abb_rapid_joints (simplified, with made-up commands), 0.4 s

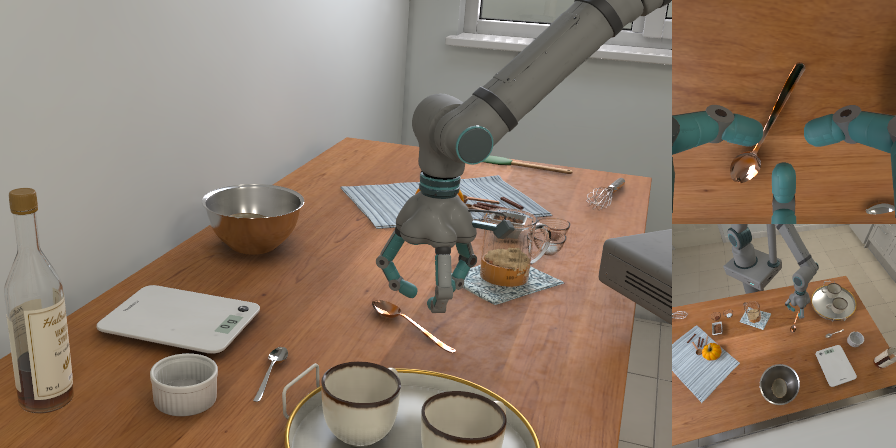R joints -81 16 26 91 0 47 -22, 171 524 70, 1 1 -100, -24 97 1, 40, tips 0 -30 161, 26 15 161, -26 15 161. Camera -813 1119 636, 85 -37 -36, -39 -92 3
MoveAbsJ [-81.2,16.0,25.8,90.5,-0.3,47.1,-22.3], v10, fine, tool0;
g_MoveTo 39.8;
Set_thumb [0.0,-30.1,161.0];
Set_index [25.5,14.5,160.8];
Set_middle [-25.7,14.7,160.8];

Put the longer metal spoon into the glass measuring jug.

MoveAbsJ [-83.5,17.2,28.0,91.8,0.2,42.6,-21.9], v150, fine, tool0;
g_MoveTo 40.2;
Set_thumb [0.0,-30.2,160.7];
Set_index [25.6,15.0,160.8];
Set_middle [-26.2,14.8,160.9];
